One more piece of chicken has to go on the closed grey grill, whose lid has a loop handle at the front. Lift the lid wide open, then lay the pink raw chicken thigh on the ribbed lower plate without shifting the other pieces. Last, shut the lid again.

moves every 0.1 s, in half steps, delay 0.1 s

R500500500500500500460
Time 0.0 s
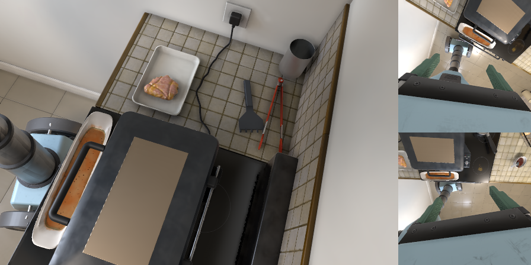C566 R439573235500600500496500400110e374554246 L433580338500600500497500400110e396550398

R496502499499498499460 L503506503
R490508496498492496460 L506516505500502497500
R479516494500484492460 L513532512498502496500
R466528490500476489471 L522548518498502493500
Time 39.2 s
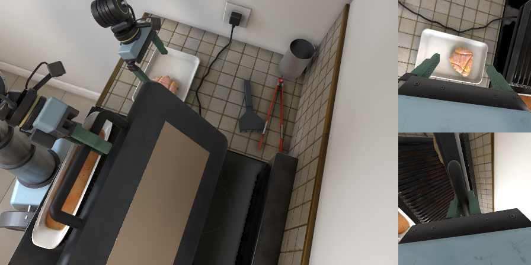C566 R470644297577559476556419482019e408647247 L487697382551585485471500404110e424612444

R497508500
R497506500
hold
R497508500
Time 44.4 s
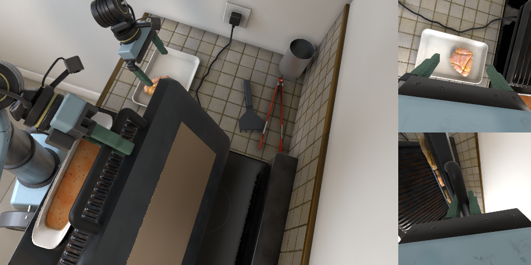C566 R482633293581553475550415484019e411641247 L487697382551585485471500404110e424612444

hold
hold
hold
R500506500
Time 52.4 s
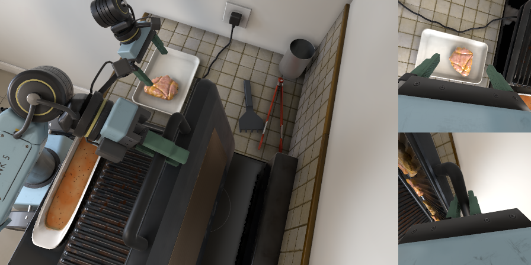C566 R506621285587541473539409488019e415634250 L487697382551585485471500404110e424612444

R520500494
R510504498
R507504498
hold
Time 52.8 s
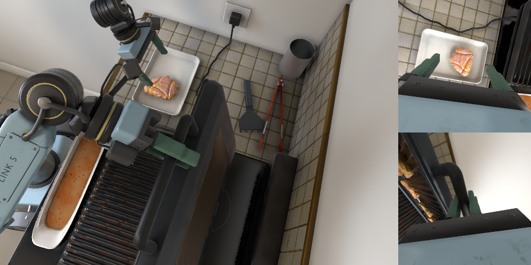C566 R510620284588540473538408488019e416633251 L487697382551585485471500404110e424612444

hold
hold
hold
R503504500
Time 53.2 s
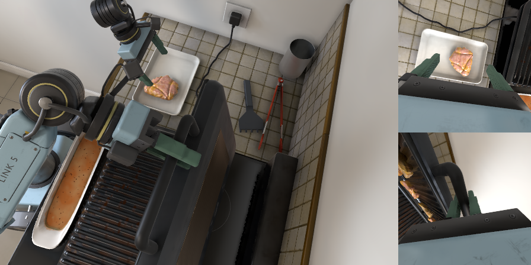C566 R510620284588540473538408488019e416633251 L487697382551585485471500404110e424612444

hold
hold
R515500495498500496500
R531496490497500494500
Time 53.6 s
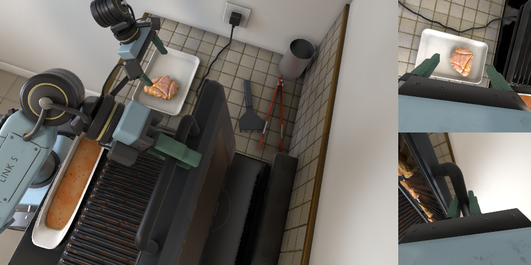C566 R510620284588540473538408488019e416633251 L487697382551585485471500404110e424612444

R535494489497500492500
R531496490
R520498494
R510500498498500496500
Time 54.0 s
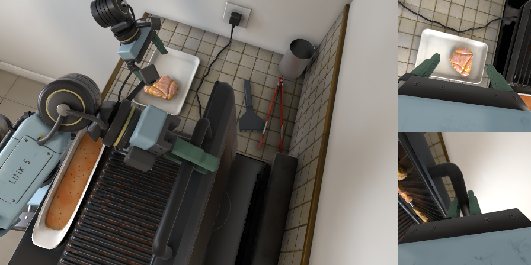C566 R517618282589537473535407489019e418631253 L487697382551585485471500404110e424612444

hold
hold
hold
hold
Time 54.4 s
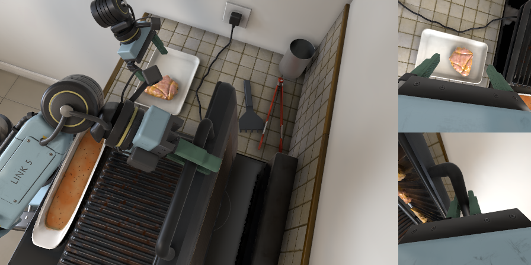C566 R518618282589537472535407489019e418631253 L487697382551585485471500404110e424612444

R503500500
hold
hold
R515498495497500494500
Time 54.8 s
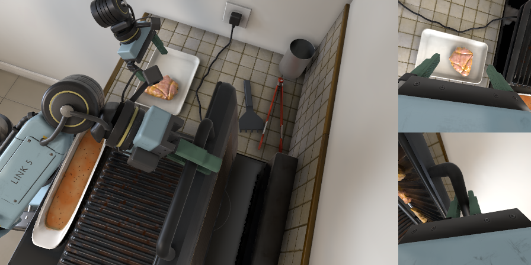C566 R518618282589537472535407489019e418631253 L487697382551585485471500404110e424612444

R529496492
R535496489498500493500
R531496490497500492500
R521498495
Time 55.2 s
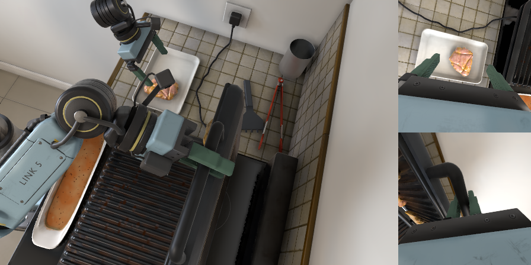C566 R523617280590534472533406489019e419630255 L487697382551585485471500404110e424612444

R511500497
hold
R503500500
hold
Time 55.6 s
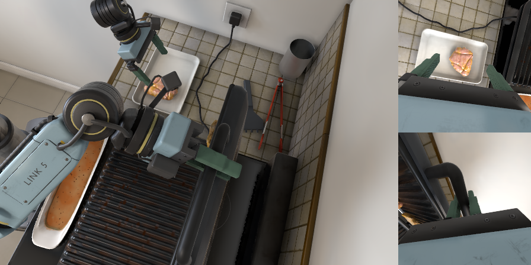C566 R525617279590533472532406490019e420630256 L487697382551585485471500404110e424612444

hold
R503500500
hold
hold
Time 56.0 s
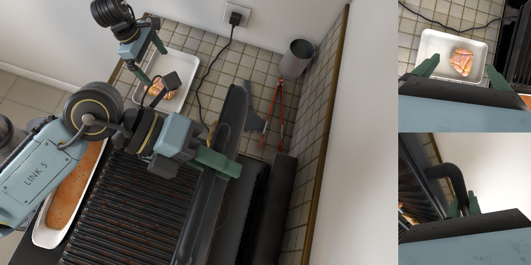C566 R525617279590533472532406490019e420630256 L487697382551585485471500404110e424612444

R506500500
hold
hold
R503500500
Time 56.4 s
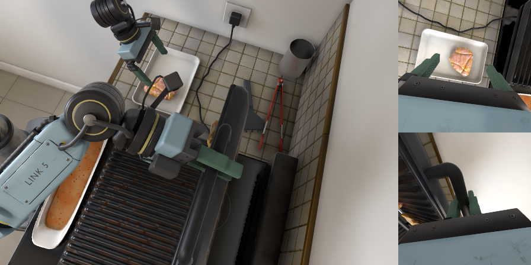C566 R526617279590533472532406490019e420629256 L487697382551585485471500404110e424612444

hold
hold
R515498495497500494500
R529496492497500492500
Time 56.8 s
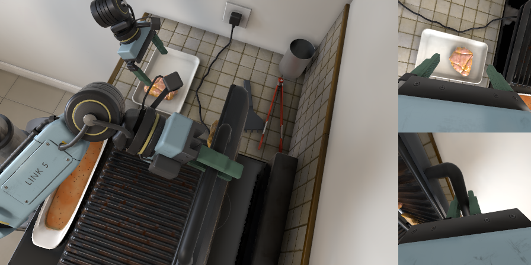C566 R526617279590533472531406490019e420629256 L487697382551585485471500404110e424612444

R534496490
R529498492497500494500
R518498495497500494500
R510498498
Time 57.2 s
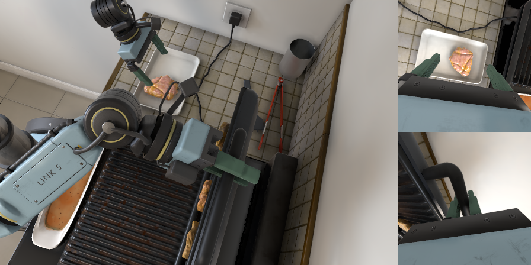C566 R532616277591530471529405491019e421628259 L487697382551585485471500404110e424612444

R506498500498500496500
hold
hold
hold
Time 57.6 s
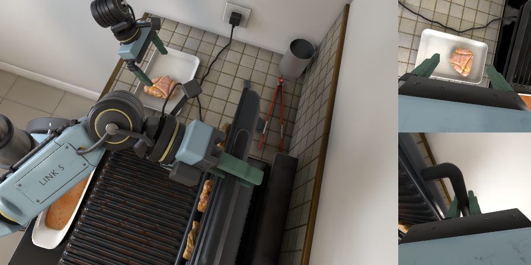C566 R533616277591530471528405491019e422628260 L487697382551585485471500404110e424612444

hold
R503500500
hold
hold
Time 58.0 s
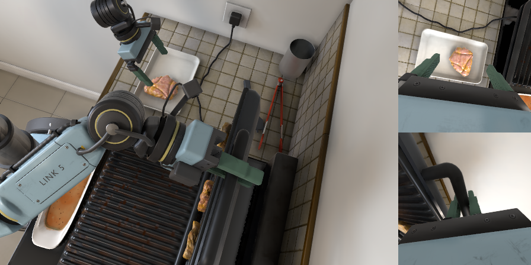C566 R533616277591530471528405491019e422628260 L487697382551585485471500404110e424612444

hold
R503500500
hold
hold
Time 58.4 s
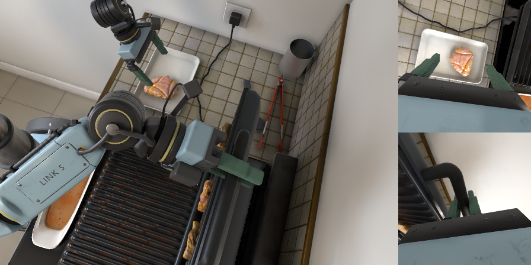C566 R533616277591530471528405491019e422628260 L487697382551585485471500404110e424612444

hold
R504500498
R515500495497500494500
R527500492498500493500
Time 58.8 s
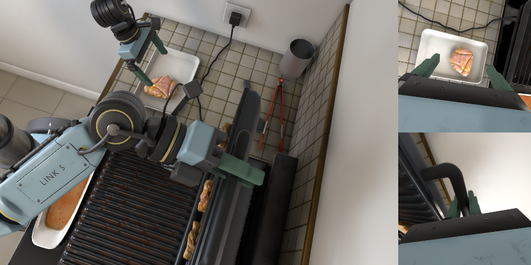C566 R534616276591529471528404491019e422628260 L487697382551585485471500404110e424612444

R535502489498500493500
R542502487498500493500
R539504487
R527506489
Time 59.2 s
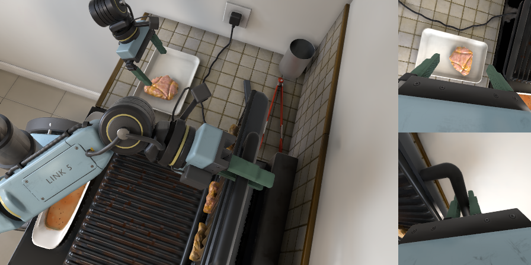C566 R538616275592525471524403492019e423627263 L486697382551585485471500404110e424612444

R511506494
hold
hold
R508506494500500500500
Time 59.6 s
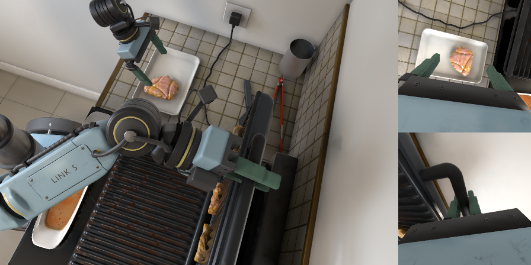C566 R539616275592525471524403492019e423626264 L486697382551585485471500404110e424612444

hold
hold
R511510494
R514512494
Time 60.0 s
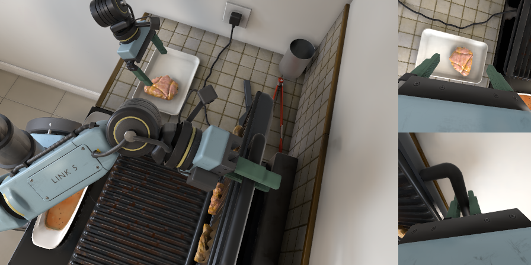C566 R539616275592525471524403492019e423626264 L487697382551585485471500404110e424612444

R522512491499500499500
R531512488498500496500
R535514486
R532514486498500496500
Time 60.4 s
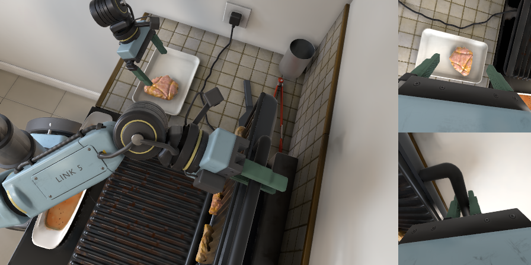C566 R543616274593524471523403493019e424625266 L486697382551585485471500404110e424612444

R527514489
R521514489
R515514492
hold
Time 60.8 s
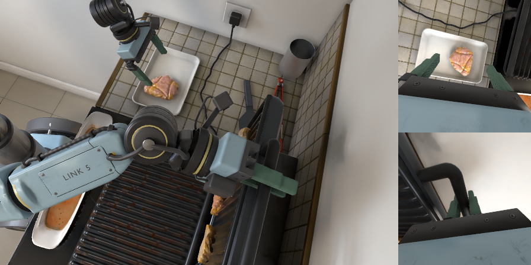C566 R546616273593523471522403493019e425623270 L486697382551585485471500404110e424612444

hold
L508516500
L514530499500498500500
L518548498
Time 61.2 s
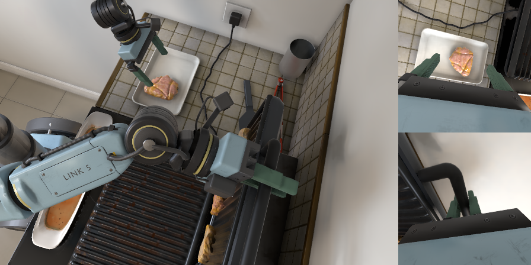C566 R546616273593523471522403493019e425623270 L487699382551585485471500404110e424613444

L521558498500498500500
L518566498e508540477
L517564499500498500500e508538474
L511560500e505536477
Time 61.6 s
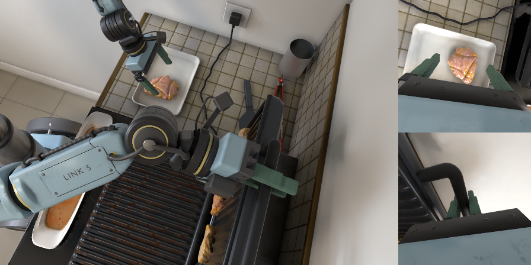C566 R546616273593523471522403493019e425623270 L491711382551585485472500404110e426621439

L507552498e502534483
L506536500
R510514495499500499500 L504524498
hold
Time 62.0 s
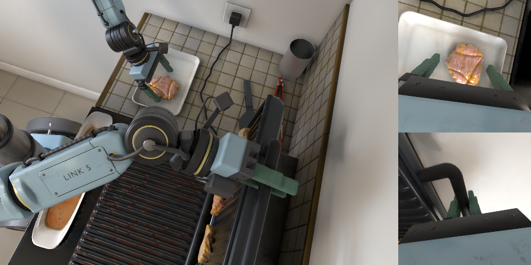C566 R546616273593522471521403493019e425623270 L492721382551585486473500404110e427628435

L503504500
hold
hold
hold
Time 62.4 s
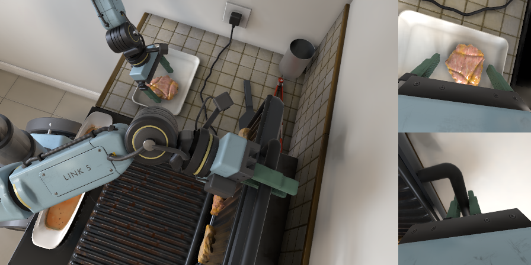C566 R546616273593522471521403493019e425623270 L492721382551585486473500404110e426629435

hold
L504504498
L507504498
hold
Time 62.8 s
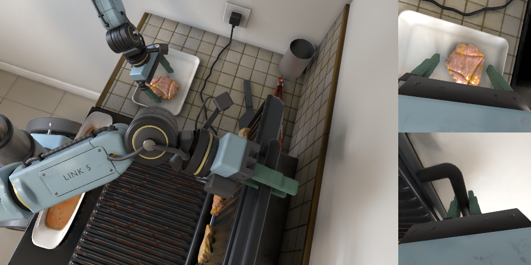C566 R546616273593522471521403493019e425623270 L492721382551585486473500404110e427629435

hold
hold
L503506500
L503510500
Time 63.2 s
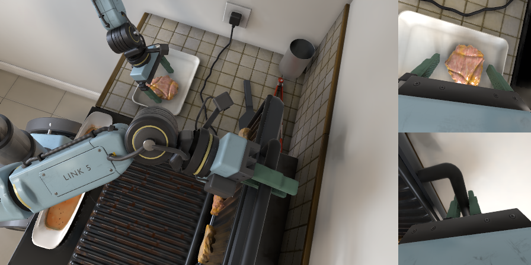C566 R546616273593522471521403493019e425623270 L492721382551585486473500404110e427629435

L504512498
L504514498
R506504500500500500500 L503502500
hold
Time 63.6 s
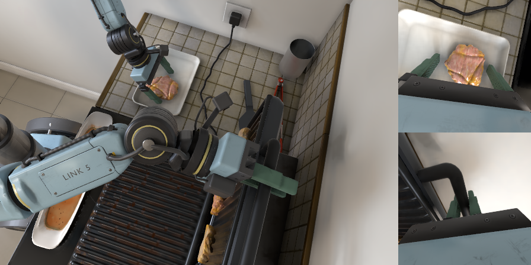C566 R546616273593522471521402493019e425623270 L492722382552584486473501404110e427630434

hold
hold
R507504498
hold
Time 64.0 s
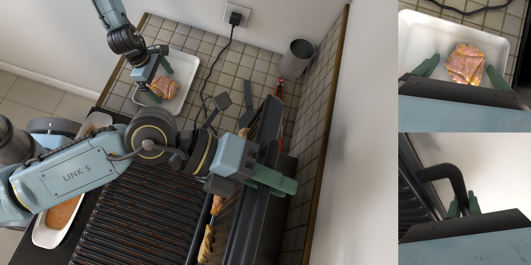C566 R545616273593522471521402493019e425623269 L492722382551585486473501404110e426630435

L503502500499500501497
L503500500499500501496
L503500500499500501500e497506506
L503500500499500501497
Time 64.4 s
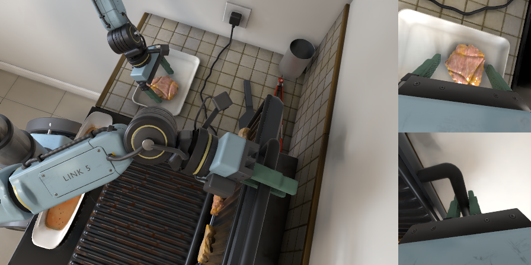C566 R545616273593522471521402493019e425623269 L492722382551585485473500404106e426630435

hold
L504500498500500500497
hold
L501500499500500500497
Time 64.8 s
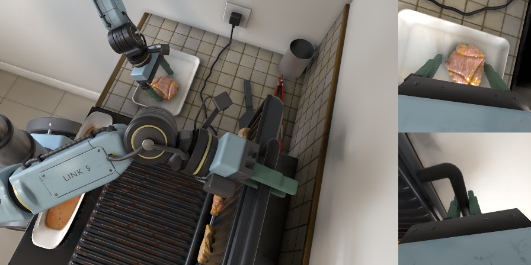C566 R546616273593522471521402493019e425623269 L492722382551585485473499404100e426630436

hold
L503502500500500500497
hold
L503502500500500500497
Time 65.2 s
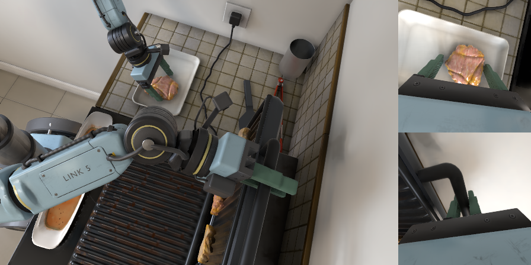C566 R546616273593522471521402493019e425623269 L492722382551585485473499404094e426630436

hold
L501502501500500500497
hold
L503502500501500501497
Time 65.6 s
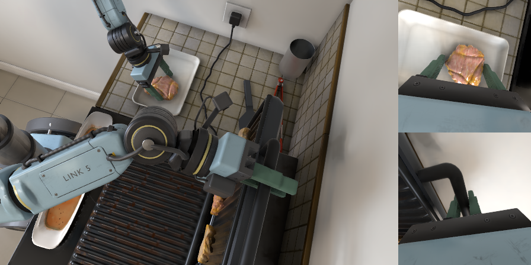C566 R546616273593522471521402493019e425623269 L492722382551585485473499404088e426630436

hold
L503502500500500500497
hold
L503502500499500501497
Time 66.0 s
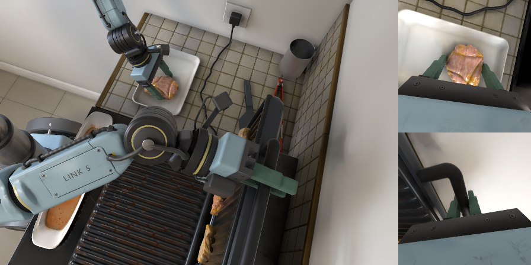C566 R546616273593522471521402493019e425623269 L492722382551585485473500404082e426630435

hold
L503502500500500500497
hold
L501502501500500500497
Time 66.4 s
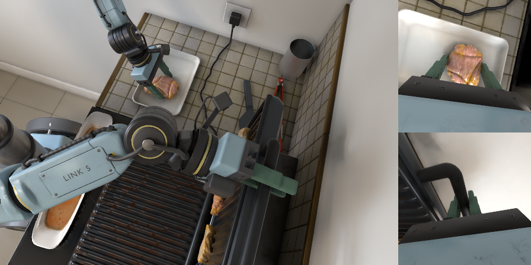C566 R546616273593522471521402493019e425623269 L492722382551585485473499404077e426630435

hold
L503502500500500500497
hold
L501502499500500500497
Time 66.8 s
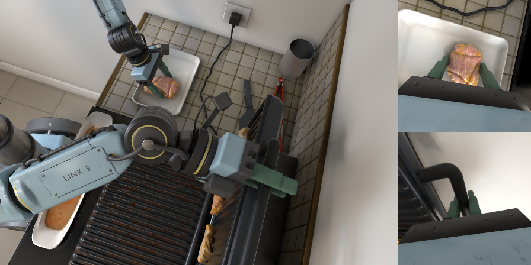C566 R546616273593522471521402493019e425623269 L492722382551585485473499404071e426630436

hold
L503502500501500501497
hold
hold
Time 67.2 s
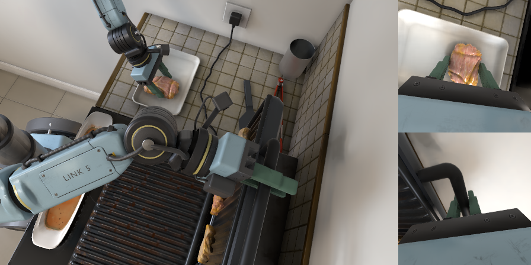C566 R546616273593522471521402493019e425623269 L492722382550585485473500404067e426630435

L501502501500500500497
hold
hold
L503502500
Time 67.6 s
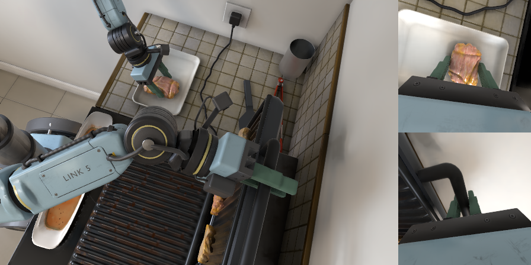C566 R546616273593522471521402493019e425623269 L492722382551585485473500404065e426630435

hold
L503498500
L503488500500502500500
L503470500500504500500
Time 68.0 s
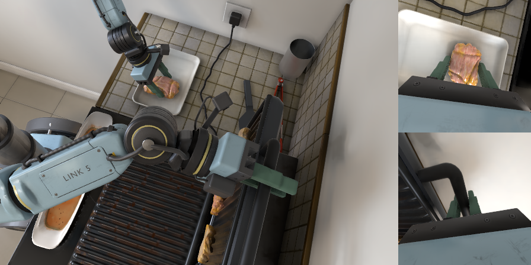C566 R546616273593522471521402493019e425623269 L492721382550585485472500404064e426630435

L503448497500508500500
L500428492500514500500
L498414482499520501500e499434516
Re502496504 L497412465499522501500e501434501
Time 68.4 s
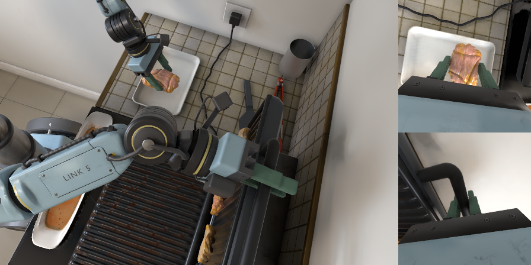C566 R546616273593522471521402493019e425623269 L492708381549585481465500406064e426623439

L494426442500524500500e505448486
L489444421500524500500e510464469
L488462410500522500500e514480456
L487476403500518500500e516492444
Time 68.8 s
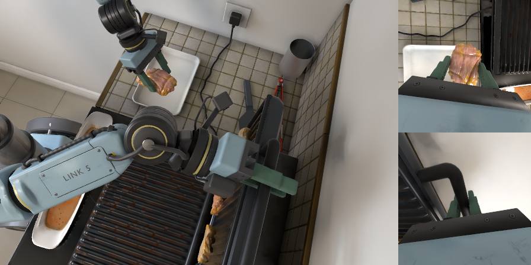C566 R546616273593522471521402493019e425623269 L490693367545585473449499414064e427611436

L485488401500516500500e517498434
L485496401500516500500e516504430
L487498400499514501500e513508427
L487502400499512501500
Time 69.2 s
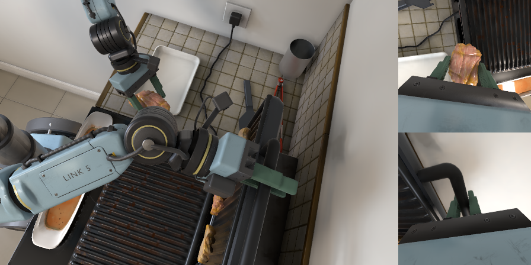C566 R546616273593522471521402493019e425623269 L486690345541585467438500421064e430610423

L487506400500512500500
L485510401500512500500
L485512401499512499500e499524419
L485514401499514499497e493524414
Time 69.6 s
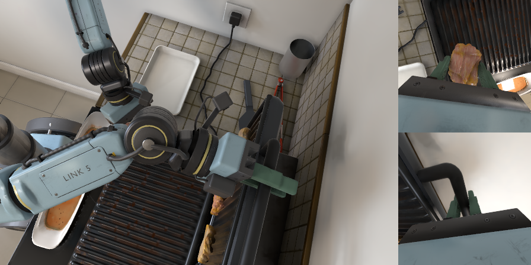C566 R546616273593522471521402493019e425623269 L483692323538585464431499427064e432615406

L487518403500514500509
L487524406500514500497
L488528413499514499500
L490530428499514499500
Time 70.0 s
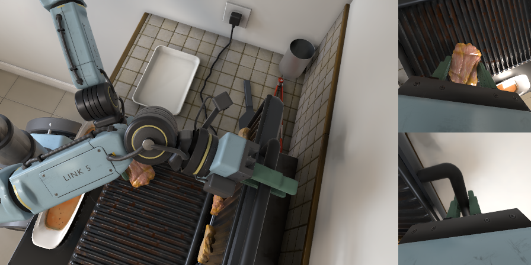C566 R546616273593522471521402493019e425623269 L479696301534585460424499435060e429622387

L494532448500512500500
L497532465500510500500
L498526482499508499500
L501516493499506499500
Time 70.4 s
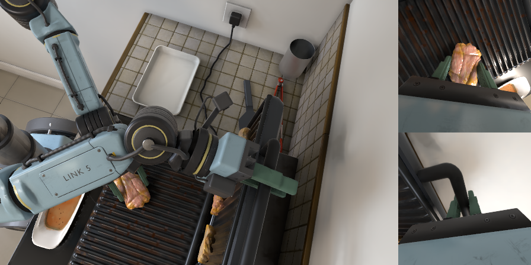C566 R546616273593522471521402493019e425623269 L477703291530585457418499442060e422633374

hold
hold
hold
hold
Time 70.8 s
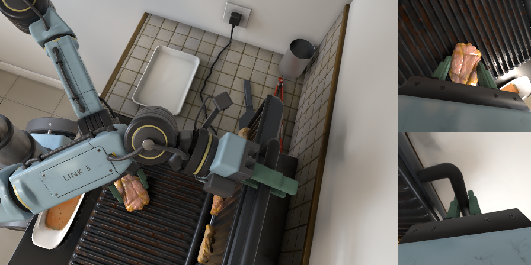C566 R546616273593522471521402493019e425623269 L477704290529585456417500444060e421635373

L501504501
L503508500
L503510500
L503512500
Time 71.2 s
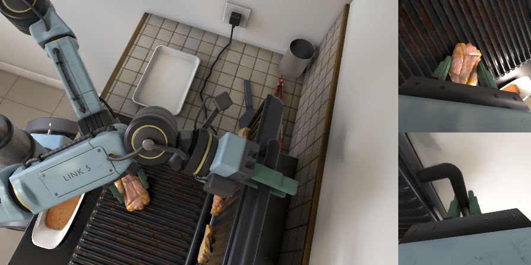C566 R546616273593522471521402493019e425623269 L477705290530585456417500444060e421635373

L501514501
R503502500 L503498500
hold
hold
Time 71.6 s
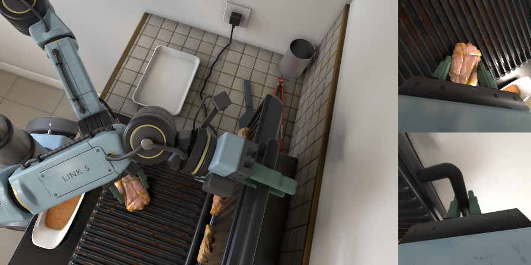C566 R545616273593522471520402493019e425624269 L477705290530585456417500444060e421636373

hold
hold
hold
L500502500500500500540
